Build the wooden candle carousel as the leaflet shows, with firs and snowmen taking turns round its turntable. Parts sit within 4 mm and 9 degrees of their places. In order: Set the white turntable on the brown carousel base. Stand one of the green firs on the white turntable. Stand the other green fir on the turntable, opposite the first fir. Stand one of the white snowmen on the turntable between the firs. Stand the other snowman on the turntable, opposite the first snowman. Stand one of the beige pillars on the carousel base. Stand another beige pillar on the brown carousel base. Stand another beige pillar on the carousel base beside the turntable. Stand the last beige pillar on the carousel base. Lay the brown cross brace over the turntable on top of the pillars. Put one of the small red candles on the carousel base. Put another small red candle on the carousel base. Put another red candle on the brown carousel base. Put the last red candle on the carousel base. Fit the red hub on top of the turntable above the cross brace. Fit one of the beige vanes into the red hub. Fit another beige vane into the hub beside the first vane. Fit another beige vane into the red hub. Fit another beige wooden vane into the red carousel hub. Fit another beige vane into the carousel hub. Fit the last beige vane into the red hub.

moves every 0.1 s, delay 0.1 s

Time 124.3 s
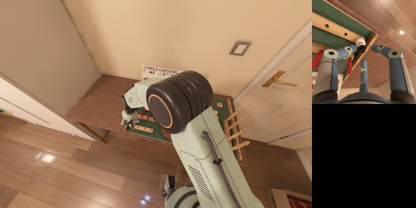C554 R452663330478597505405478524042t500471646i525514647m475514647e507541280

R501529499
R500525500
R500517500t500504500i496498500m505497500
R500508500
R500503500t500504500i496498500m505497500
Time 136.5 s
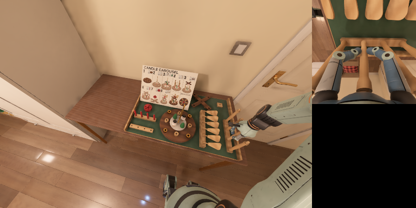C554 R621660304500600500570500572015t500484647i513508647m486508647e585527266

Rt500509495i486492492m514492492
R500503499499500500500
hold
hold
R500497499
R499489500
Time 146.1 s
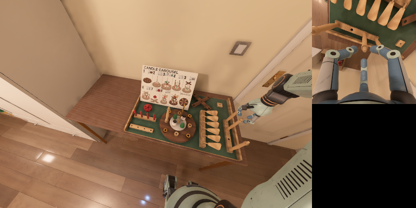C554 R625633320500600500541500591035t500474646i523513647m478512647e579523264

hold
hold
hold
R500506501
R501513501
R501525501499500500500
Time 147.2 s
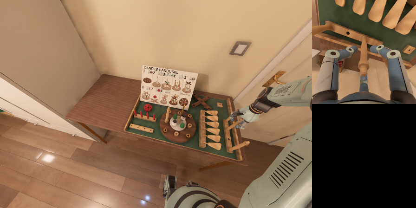C554 R625654320500600499541501591035t500474646i523513647m478512647e585533273

R500516500
R500509500t500505500i495497500m505498500
R500504499
R499504499t500505500m505498500
Rt500505500i495497500m505497500
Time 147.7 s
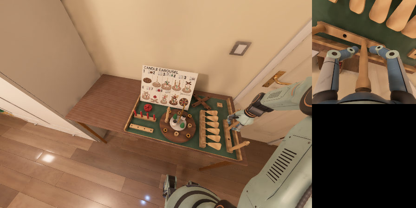C554 R625660321500600499541501591029t500477646i520511647m481511647e587535274

Rt500505500i495497500m505497500
Rt500505500i495497500m505497500
Rt500505500i495497500m505497500
Rt500505500i495497499m501499499
Rt500503498i495497497m505497497
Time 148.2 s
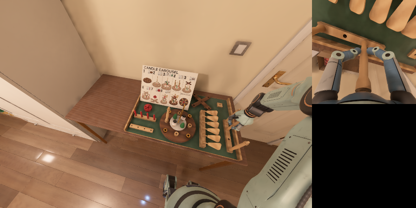C554 R625660321500600499541501591015t500484647i514508648m487508648e587535274

Rt500506496i490495494m510494494
Rt500509495i487493492m514492492
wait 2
R500496500
R499488500
R495481500m512493493
R488476501
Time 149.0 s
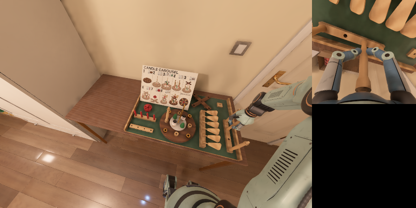C554 R625658320500600499541501591013t500485646i513507646m488507646e586533273

R473473503
R458473505
R448475508
R444481510
R444489515
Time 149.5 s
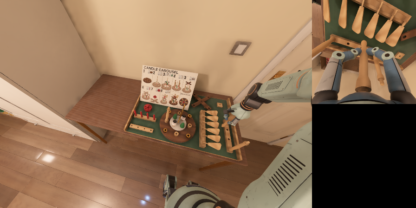C554 R605643323501600499541500591013t500485646i513507646m487507646e571522267

R448497519
R457500519
R464501518
R460501521
R451501525
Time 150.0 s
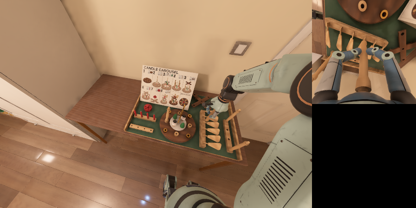C554 R582641332501600499541501591013t500485646i513507646m487507646e563522269

R447501528
R445502528
R447503527i489492493
R452504524
R464506518
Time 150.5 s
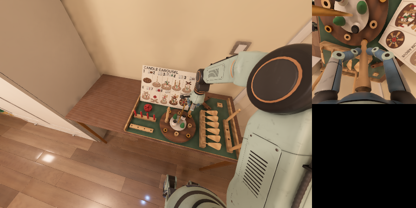C554 R551642348501600499541501591013t500485646i513507646m488507646e550528280

R477508512
R489511506
R497513502
R500508500
R501503500
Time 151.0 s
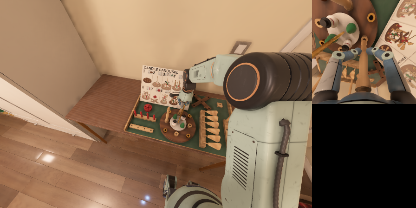C554 R542647352501600499541501591013t500485646i513507646m488507646e547532284

hold
hold
R500500500
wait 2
R499501501
R498503501
R499504501
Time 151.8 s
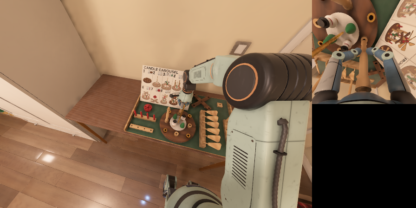C554 R542648353500600499541501591013t500485646i513507646m488507646e547533285

R500504500
R500503500
R500503500
R500503500
R500503500
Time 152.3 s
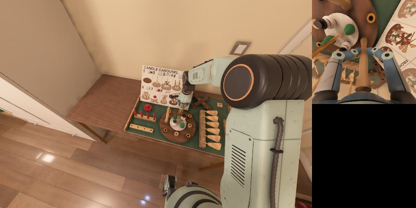C554 R542650353500600499541501591013t500485646i513507646m488507646e547534285

R500502500
hold
hold
R500502500
R500505500
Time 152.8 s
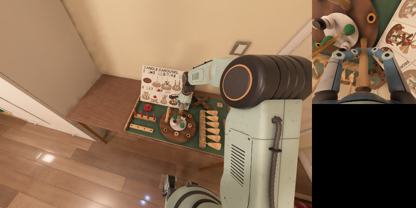C554 R542651353500600499541501591013t500485646i513507646m488507646e547534286

R501506500501500501500
R501506500t500507496i491495495m509495495
Rt500503499i497498499m503498499
Rt500499500i501501500m499501500
Rt500497500i503502500m497502500
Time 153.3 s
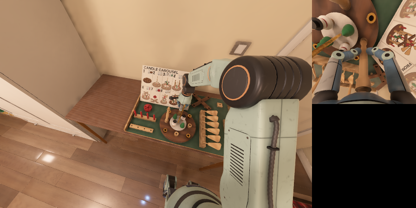C554 R542653353499600500541500591015t500483647i514507647m487507647e547535286

R500501499t500495500i504503500m496503500
Rt500491500i509505500m491505500
R500501500t500494500i507504500m493504500
hold
Ri501501500
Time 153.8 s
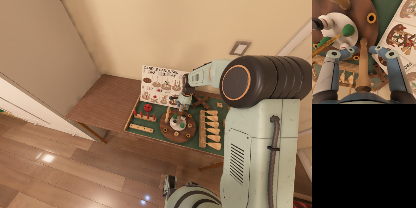C554 R542653353499600500541500591034t500475647i522512647m478512647e547535286

hold
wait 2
R500494500
R500486500
R500476500
R500469500
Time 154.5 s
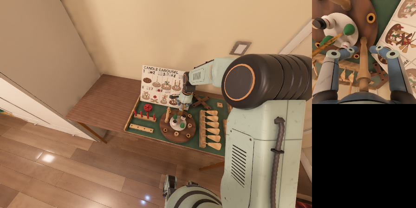C554 R542649352499600500541500591034t500475646i522512647m478513647e547533285

R500465500
R500465500t500499500i501501500
R503465499500501500500
R508465495499503500500
R522470484499504500500
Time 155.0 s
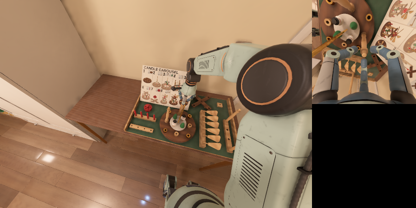C554 R544628352499600500543500590035t500474646i522513647m478513647e548524275

R536478472500503500500
R543489464
R544498461499498500500
R544503460499497499500
R543504461499497499500
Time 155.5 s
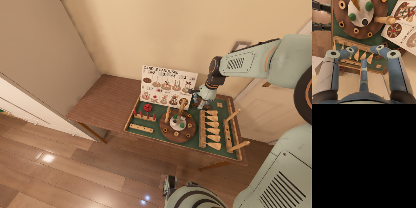C554 R566623333499600500543500590035t500474646i522513647m478513647e555515259

R536504466
R528503474500499499500
R518502483
R512501489
R515502486
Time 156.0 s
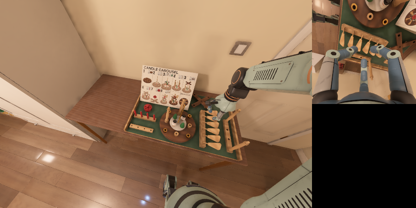C554 R579624320500600501541500591035t500474646i522513647m478513647e558512252

R523502479
R533502470
R540503464
R544505460
R544505460
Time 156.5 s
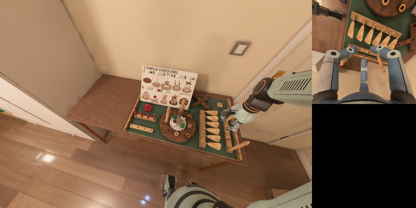C554 R598626303499600501541500591035t500474646i522513647m478513647e561509245

R542505461499499499500
R539507464
R529509473
R518510484
R509512493
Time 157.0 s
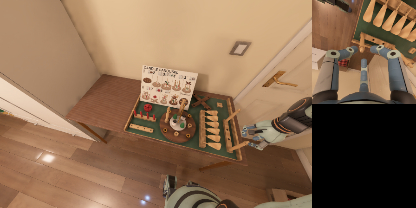C554 R615629287499600501540500591035t500474646i522513647m478513647e565510243

R503513498
R500508500
hold
R500500500
hold
hold
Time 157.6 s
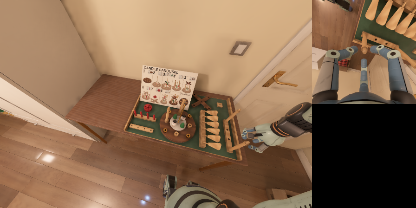C554 R616633286500600500540500591035t500474646i522513647m478513647e568511245

R501506501
R501514501
R500524501
R500533501
R500539500
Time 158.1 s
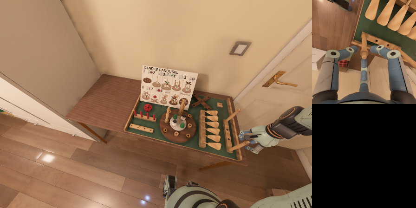C554 R616643287500600500540500591035t500474646i522513647m478513647e574514251

R500539500
R500532500
R500525500
R500516500500500500500
R500509500t500505500i496497500m504498500
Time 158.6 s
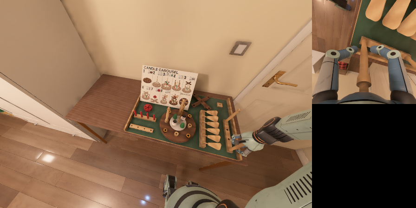C554 R616659287500600499540501591035t500474646i522513647m478513647e582522259

R500504500
Rt500505500i495497500m504498500
Rt500505500i495498500m504497500
Rt500505500i495498500m504497500
Rt500505500i495497500m504497500
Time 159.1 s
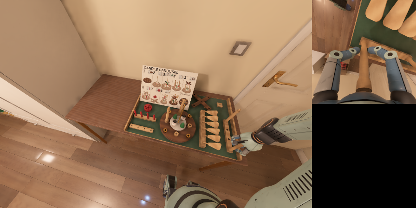C554 R617660287500600500540500591021t500482647i516510647m483509647e583522259

Rt500505500i495497500m505498500
Rt500501500i495497500m505498500
R500504500t500499500i499499500m505498500
Rt500504498i495497497m504498498
Rt500509496i491494494m508495495
Rt500512495i486492492m512493492
hold
R500502500
R500496500
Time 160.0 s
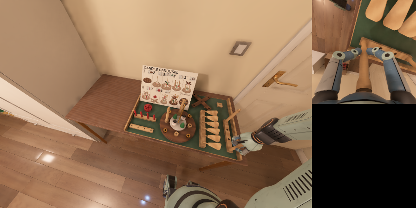C554 R617660287500600500540500591013t500485647i513508647m487507647e583522259

R499489500
R494478499t500509496i489493494m510494494
R486471499t500507497i491494495m508495495
R471469501500499500500
R457472503i491493495m509495495
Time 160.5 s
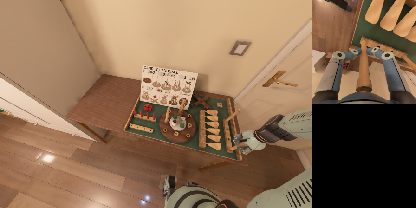C554 R613651286500600500540500591014t500485647i513508647m487507647e576517254

R447479506t500508496
R444487510t500509496i490493494m510494494
R452494512500501501500t500510495i488492493m512493493
R460498512
R473500509
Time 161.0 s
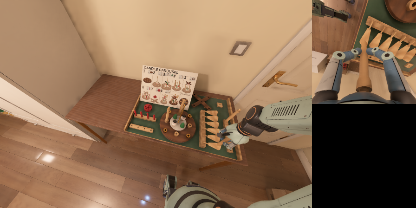C554 R587641290501600500540500592014t500485647i513507647m487507646e560509246

R480500507
R476500509t500508496i490493494m510494494
R468500512t500507497i491494495m508495496
R456500517m509494495
R447500520t500509496i490493494m510494494
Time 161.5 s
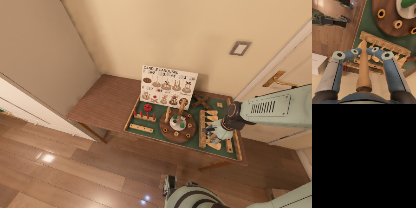C554 R570641297501600500541500591014t500485647i513508647m487507646e555509247

R443501521t500510495i488492493m511493493
R442502522501500501500m512493493
R446503521
R451504519
R462506514
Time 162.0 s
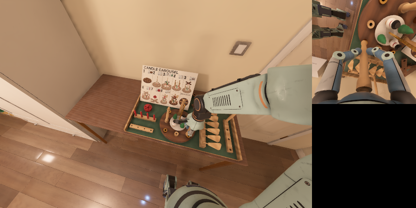C554 R543642307501600500541500591013t500485647i513507647m487507646e549511253

R477508509
R489511504
R497512501t500509496i490493494m510494495
R500508500t500507497i492494495m508495496
hold
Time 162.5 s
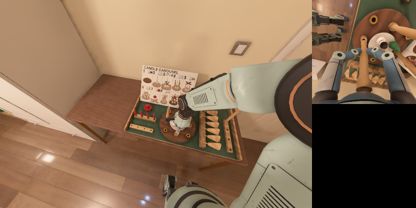C554 R531647311501600500541500591013t500485647i513507647m487507646e544515260

hold
hold
hold
R500502500
R500503500
R500503500
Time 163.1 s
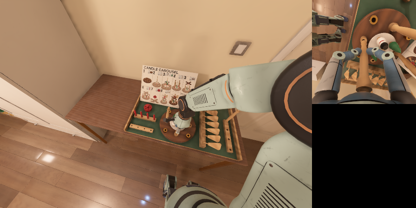C554 R531648311500600500541500591014t500485647i513507647m487507646e544515261

R500503500
R500504500
R500504500
R500503500
R500503499
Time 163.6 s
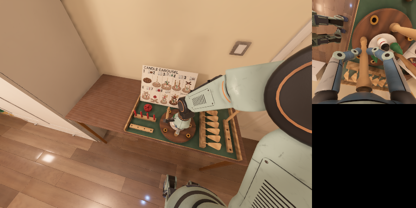C554 R531650311500600500541500591014t500485647i513507647m487507646e544516263

hold
R500501500
hold
hold
R500502500
R500505500
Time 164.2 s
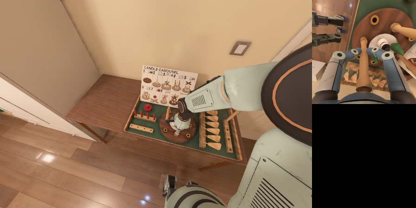C554 R531651311500600500541500591014t500485647i513507647m487507646e544516264

R501506501500500501500
R501506501t500506498i494495497m506496497
Rt500502499i498498499m502498499
Rt500499500i501501500m499501500
Rt500497500i503502500m497502500
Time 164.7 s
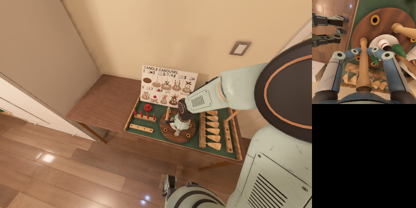C554 R531653311499600500541500591015t500484647i513507647m487507647e544518265

R500500500499500500500t500495500i504503500m496503500
Rt500490499i508505499m492505499
Rt500493500m494504500
Ri505502500
Ri502501500
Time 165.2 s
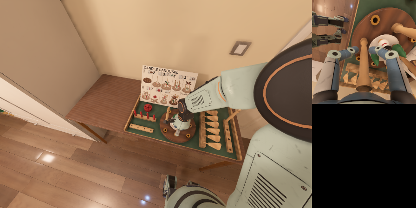C554 R532653311499600499541501591031t500475647i520512646m480511646e544518266

hold
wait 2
R500494500
R500485500
R500475500
R500468500
